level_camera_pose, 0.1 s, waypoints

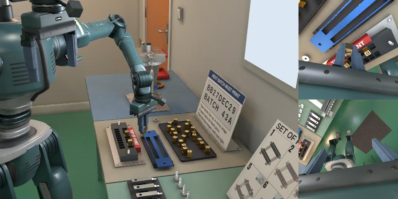R -202 229 736, 0 100 0, -46 0 -89, 110. L -22 661 1312, 1 100 0, -63 1 -78, 15. Base. Camera 749, 0 38 93, 100 0 0
R450557434500600500454500411110 L495665578501600500437501422015 B500500500

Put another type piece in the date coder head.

L482666578500600501406500466000 B501500500
